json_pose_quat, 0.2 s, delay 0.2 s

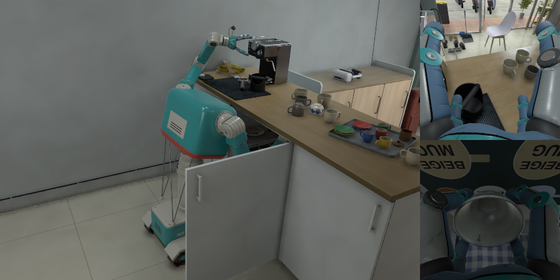R 563 -327 553, 57 -7 -82, 64 66 39, 53, tips 0 -35 122, 34 0 123, 0 32 123, -34 0 123. L 493 161 1170, 87 -48 -14, -22 -62 75, 126, tips 0 73 123, 73 0 123, 0 -73 123, -73 0 123. Base. Camera -967 -1656 1618, 50 75 -43, 84 -54 3
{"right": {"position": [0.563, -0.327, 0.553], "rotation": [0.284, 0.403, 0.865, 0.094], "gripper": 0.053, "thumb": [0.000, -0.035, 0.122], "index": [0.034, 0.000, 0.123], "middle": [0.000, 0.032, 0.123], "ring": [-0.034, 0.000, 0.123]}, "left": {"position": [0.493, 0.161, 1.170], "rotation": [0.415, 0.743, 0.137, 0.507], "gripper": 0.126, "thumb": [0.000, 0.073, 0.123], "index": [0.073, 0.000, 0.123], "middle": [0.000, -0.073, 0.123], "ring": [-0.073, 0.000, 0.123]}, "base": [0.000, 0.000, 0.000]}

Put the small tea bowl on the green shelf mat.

{"right": {"position": [0.562, -0.327, 0.554], "gripper": 0.038, "thumb": [0.000, -0.021, 0.118], "index": [0.013, 0.000, 0.116], "middle": [0.000, 0.013, 0.116], "ring": [-0.013, 0.000, 0.116]}, "left": {"position": [0.492, 0.161, 1.171], "rotation": [0.415, 0.743, 0.136, 0.508]}, "base": [0.031, -0.001, 0.017]}
